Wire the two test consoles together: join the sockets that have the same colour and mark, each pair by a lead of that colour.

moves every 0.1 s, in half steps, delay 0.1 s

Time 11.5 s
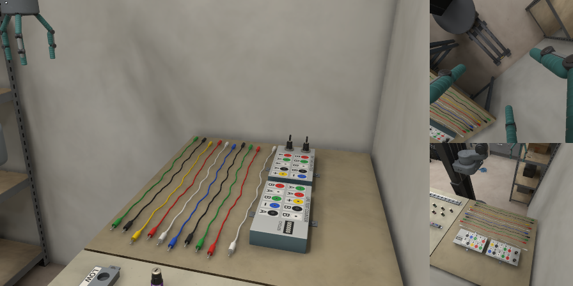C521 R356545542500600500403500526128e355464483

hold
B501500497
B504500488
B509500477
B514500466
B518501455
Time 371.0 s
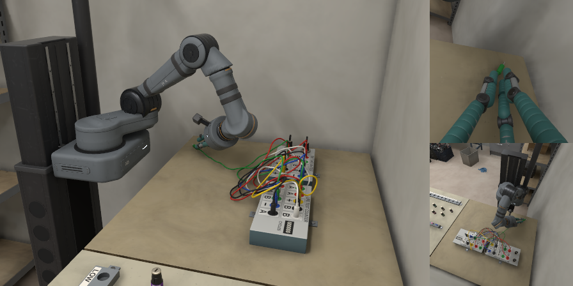C521 R485619563458550576476413543014e487534523

R493512511e496504509
R494504513
R497504507
R500506500500500500486
R500504500
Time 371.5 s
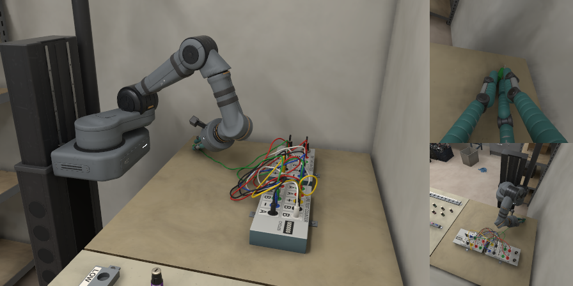C521 R483622567458550576476413544014e486535525

hold
hold
hold
hold
hold
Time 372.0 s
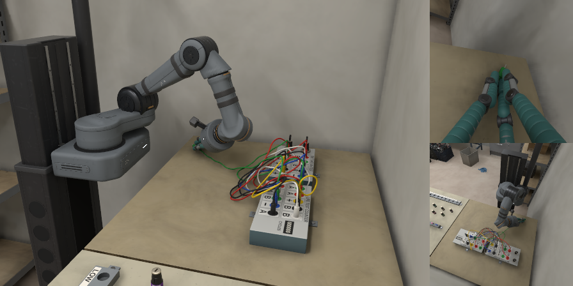C521 R483623567458550576476413543009e487536525

hold
hold
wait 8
R499488503497498495500
R499470503492494491500
R502438499485490483500
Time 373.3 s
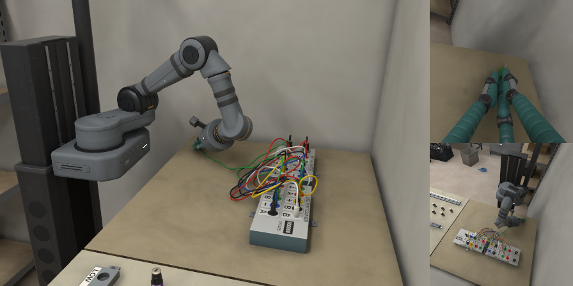C521 R483622567458551575474414544009e486534526

R509414495480486475500
R525402487475482466500
R543402479472480461500
R567420464470480462500
R586440453470480462500
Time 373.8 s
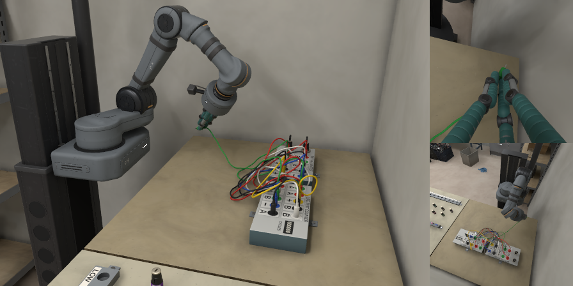C521 R488600564467576556447436555009e465514541

R599460448473482463500
R604472444474482464500
R605478442474482464500
R607480441474484464500e520512502
R608480442473484463500
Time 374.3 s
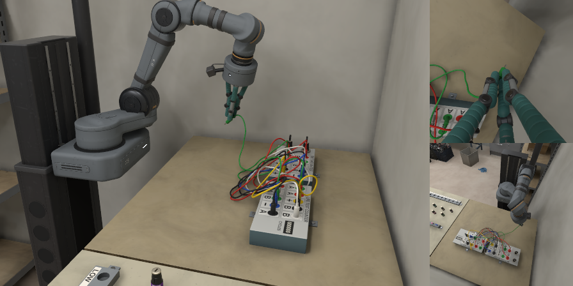C521 R513589551489595529421473555008e465512544

R608478442472482461500
R608478440473482463500
R606480439473484463500
R607480441473484463500
R606482443472482461500
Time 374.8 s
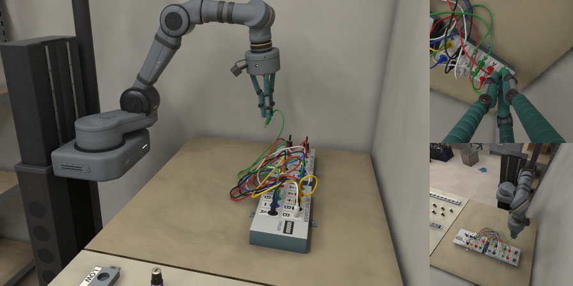C521 R542583535518598506411514543008e471514543

R596500447472482461500
R580518454474484464500
R549526473479488473500
R522530489488492484500e485510514
R505520497493498492500
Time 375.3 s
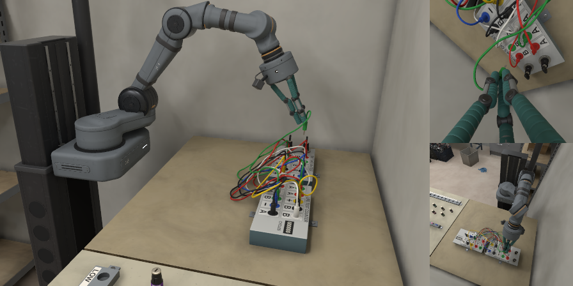C521 R564584523547588489415548523008e472516544

R501508497
R501504497500500500500
hold
hold
hold
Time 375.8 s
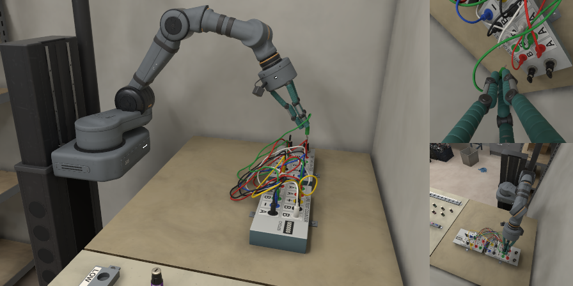C521 R565587522551585488417552521008e470517545

R500500500
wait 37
R503510493499500503500
R505522490498500504500
R505544492499500503500
R502558499
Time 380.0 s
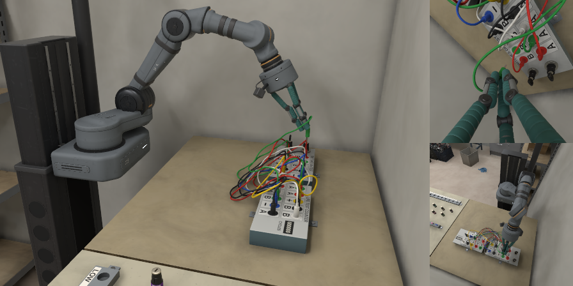C521 R565589521549586487416551520008e472518545

R500550500500500500500
R500534500
R500516500
hold
hold
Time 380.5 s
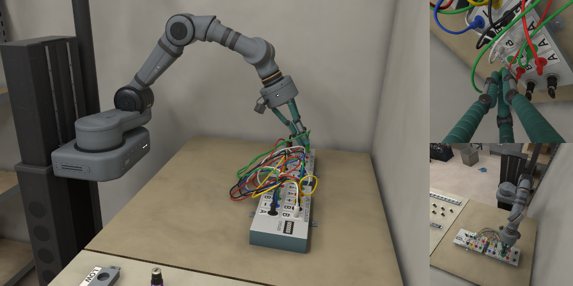C521 R566600521549586487416550520008e474521544

hold
R500500500
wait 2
R500510500
R500522500
R498522504
R495516510
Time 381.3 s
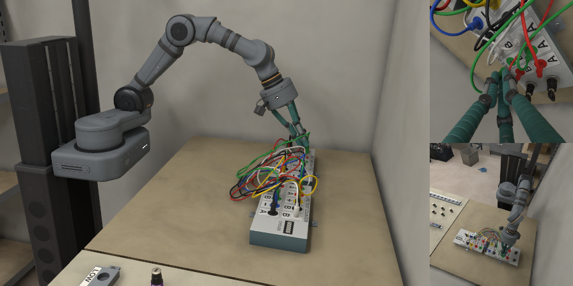C521 R565602521549586487416550520008e475522544

R495510510
R497510507
R500512500
R500514500502500499500
hold
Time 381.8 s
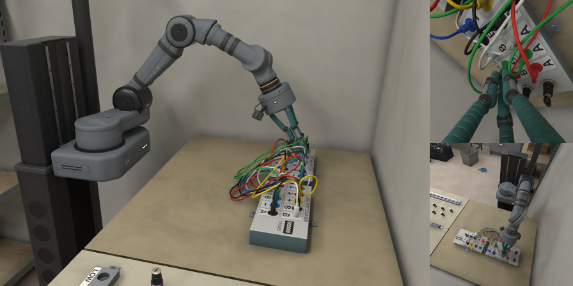C521 R565606522549586487416550520008e475522545

hold
R500504500
hold
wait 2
R500510500
R500516500
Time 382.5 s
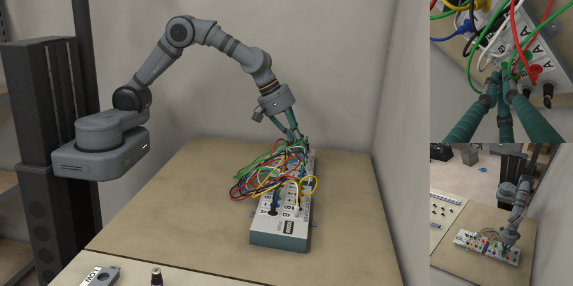C521 R564606522550586488417551520008e474522545

R500524500
R500530500
R500530500499500503500
R498534501
hold
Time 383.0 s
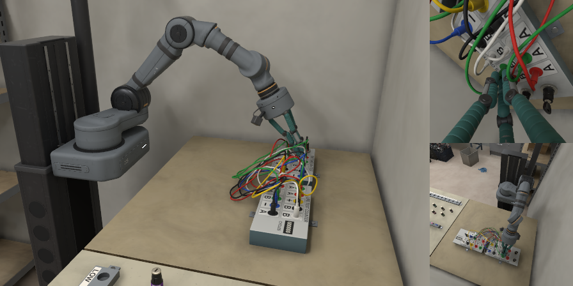C521 R565609522551585487417553520008e475523545

hold
R500518500
R500512500
R500504500
R500498500
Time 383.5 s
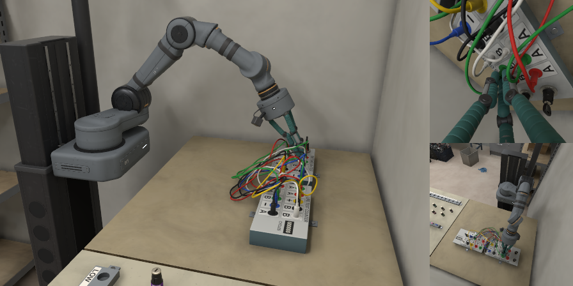C521 R565609522550586487417552520008e475523545

hold
hold
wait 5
R500498500500500500510
R500498500499500498506
hold
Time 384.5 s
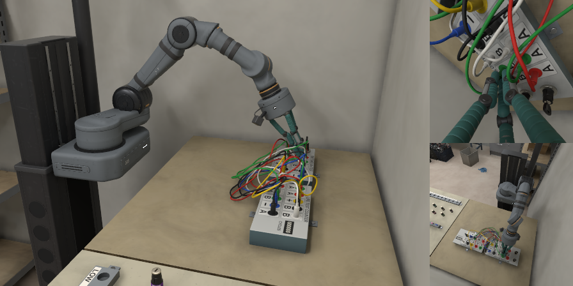C521 R565609522549586487416550520008e476523545

R498500501500500500500
hold
hold
hold
R496490500
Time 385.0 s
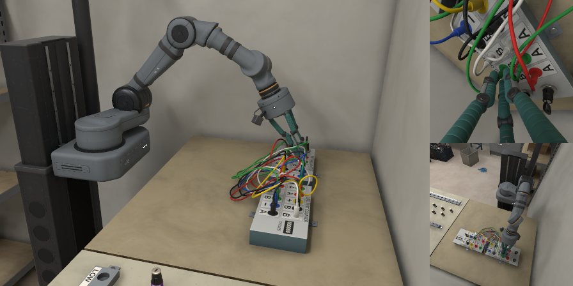C521 R564609522549586487416551520014e475523545

R489476502
R478454506
R472436508
R468420510
R466412509e454474513
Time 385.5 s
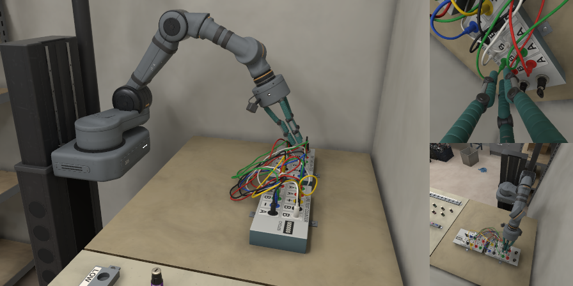C521 R559597523550586487417551520014e469518546

R465410507
R461410509501500502540
R452424513501500502540
R441440514500500500540
R433454517498500501540
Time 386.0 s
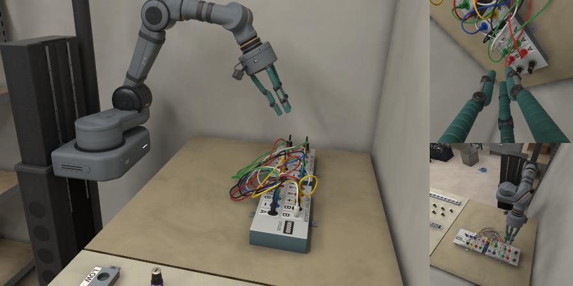C521 R548575527550586488416551520026e456511550

R435466516499502503540
R451480511501500502540
R469490507501500502540
R485496502501500502540
R496500500498500501540
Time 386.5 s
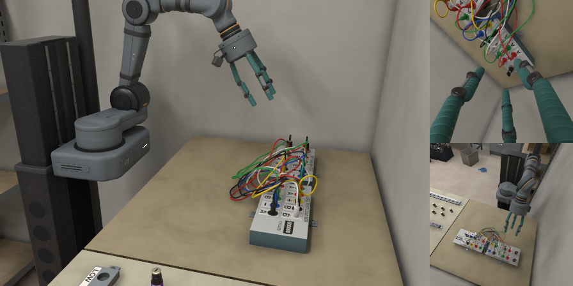C521 R535567530550586488416551520071e442507554

R500502500498500501540
R501500502501500502540
R500500500501500502535
R502500499500500500500
R500500500
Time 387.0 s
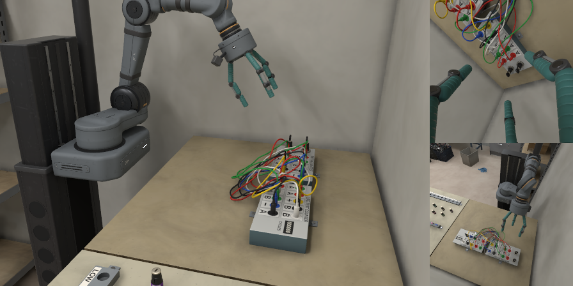C521 R535568530549586487416550520115e442507554

hold
hold
hold
hold
hold
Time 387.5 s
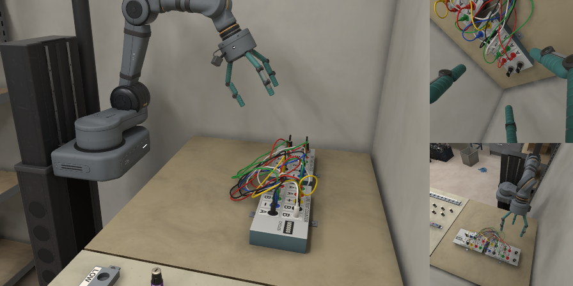C521 R535568530549586487416551520128e441507554

hold
hold
hold
hold
hold
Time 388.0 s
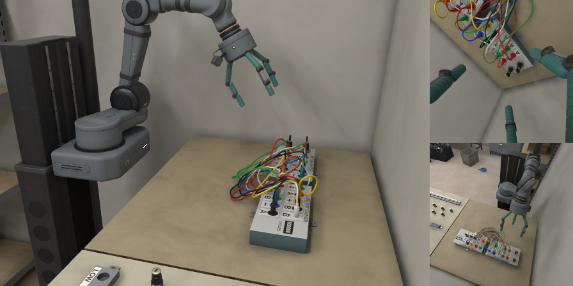C521 R535568530549586487416551520128e441507554

done
